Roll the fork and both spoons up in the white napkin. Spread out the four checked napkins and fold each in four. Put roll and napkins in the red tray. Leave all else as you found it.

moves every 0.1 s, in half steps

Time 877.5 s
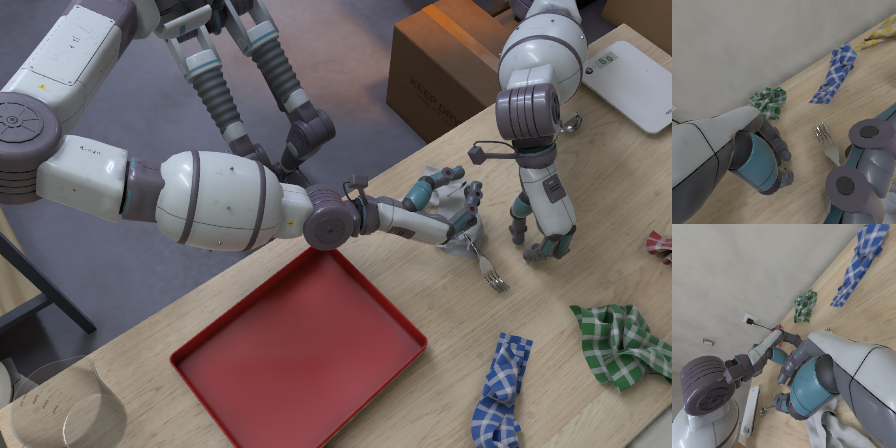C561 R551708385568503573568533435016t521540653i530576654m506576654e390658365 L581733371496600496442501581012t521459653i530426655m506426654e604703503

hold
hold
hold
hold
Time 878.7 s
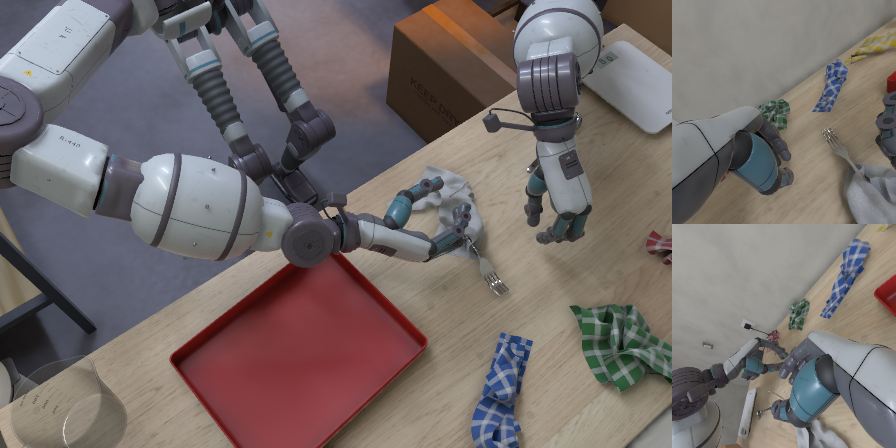C561 R542707376569503573568533434039t521528653i530588654m506588654e386652367 L585720374497600493454505589012t521459653i530426655m506426654e607699508

R461494468498498502500e473486510 L511456511496522498500
R462494472494498503500e473480511 L509464513496522498500
R462492474490498503500e473474513 L505468515494524497500
R460490476487496505500e472470515 L502468516492528497500
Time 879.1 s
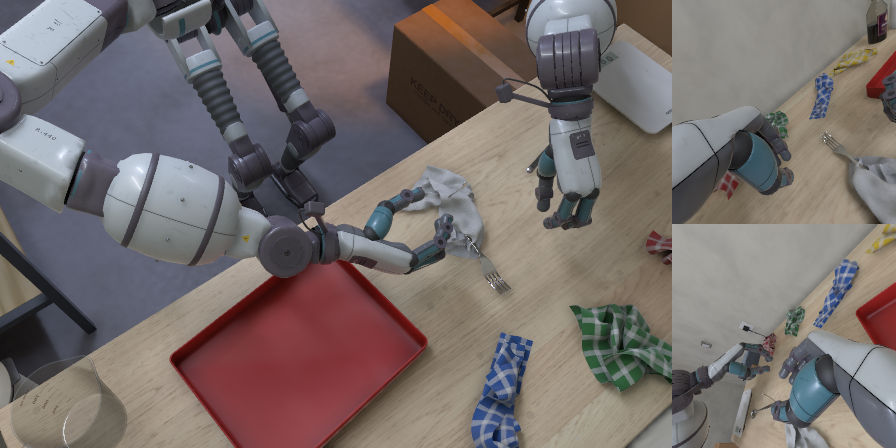C561 R534706370568508573568531434040t521528653i530588654m506588654e380648369 L587712376498599490470509595012t521459653i530426655m506426654e609696513

R460488476483494506500e474462518 L502470518492530497500
R460488476481494508500e478462518 L500472520492532497500
R462486478479494508500e478460520 L498474520490532497500
R460488480477494510500e478464520 L498478520490534497500
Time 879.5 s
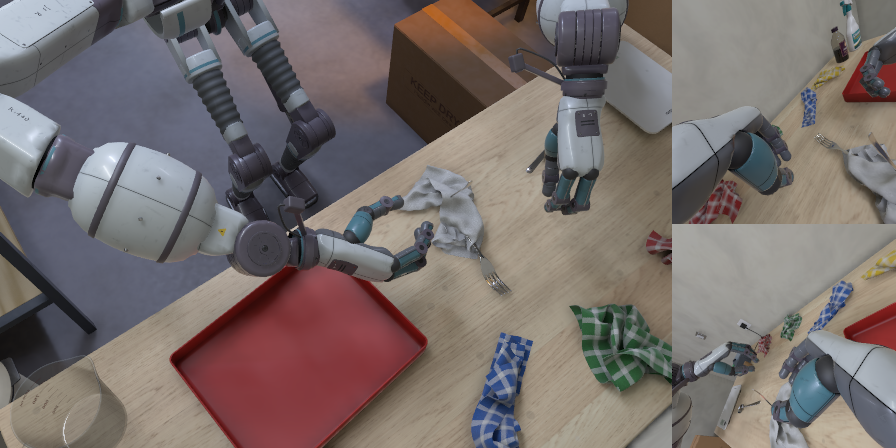C561 R525704366564522573569526432040t521528653i530588654m506588654e374641373 L586706380498599484493516599012t521459653i530426655m506426654e611695519

R462486480475492510500e480464520 L496480520490534499500
R464488481477492510500e478472518 L496478520490534499500
R464490481479494508500e474484516 L492484517492534499500
R464488481479494508500e466496515 L492486517492532499500
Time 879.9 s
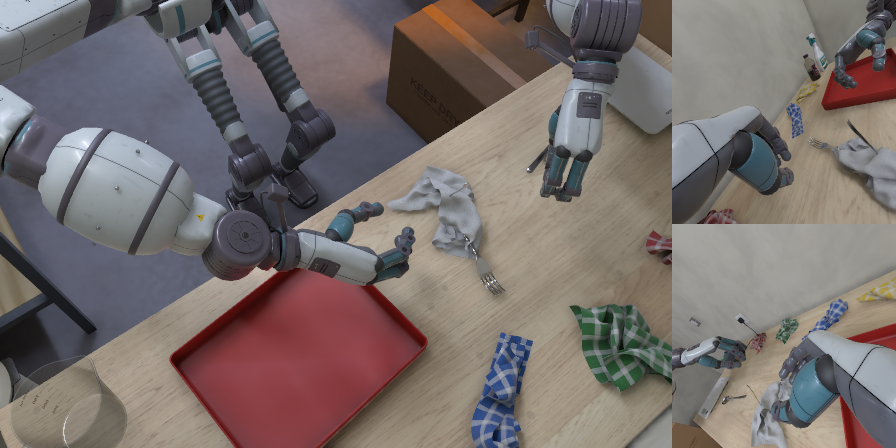C561 R517702361559538571570519431040t521528653i530588654m506588654e368636377 L585702384495597478518523596012t521459653i530426655m506426654e611696525

R468490481479494506500e471498513 L490490517490532499500
R479494486485496505500e483498508 L491492515492530499500
R493498493e496496504 L495496510496518500500
L498500502498508502500
